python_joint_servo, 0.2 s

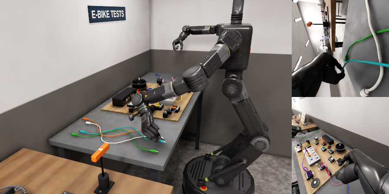R joints 98 77 -101 78 140 -71 -27, 432 -392 1114, -30 49 -82, 86 51 0, 11, tips 15 29 124, 15 65 125, 6 43 74, -10 40 66, -22 39 60. L joints 38 61 -60 64 35 -109 76, 260 628 862, -76 2 -65, 0 -100 -2, 0, tips 15 -37 124, 16 -58 126, 7 -45 63, -10 -43 56, -22 -41 51. Torso joints 387. Base. Camera -36 1491 1421, 36 -86 -35, -93 -37 -2
right.servo_j([1.717, 1.345, -1.762, 1.367, 2.438, -1.243, -0.468])
right.gripper.move(0.011)
right.move_thumb(0.015, 0.029, 0.124)
right.move_index(0.015, 0.065, 0.125)
right.move_middle(0.006, 0.043, 0.074)
right.move_ring(-0.010, 0.040, 0.066)
right.move_little(-0.022, 0.039, 0.060)
left.servo_j([0.660, 1.060, -1.053, 1.119, 0.619, -1.899, 1.326])
left.gripper.move(0.000)
left.move_thumb(0.015, -0.037, 0.124)
left.move_index(0.016, -0.058, 0.126)
left.move_middle(0.007, -0.045, 0.063)
left.move_ring(-0.010, -0.043, 0.056)
left.move_little(-0.022, -0.041, 0.051)
torso.move(0.387)
base.move(0.000, 0.000, 0.000)

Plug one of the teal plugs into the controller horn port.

right.servo_j([1.714, 1.345, -1.763, 1.367, 2.439, -1.241, -0.471])
right.gripper.move(0.010)
right.move_little(-0.021, 0.039, 0.060)
left.servo_j([0.667, 1.242, -1.028, 1.505, 0.688, -1.936, 1.426])
left.move_thumb(0.019, -0.066, 0.110)
left.move_index(0.022, -0.028, 0.111)
left.move_ring(-0.011, -0.043, 0.055)
left.move_little(-0.021, -0.040, 0.052)
torso.move(0.388)
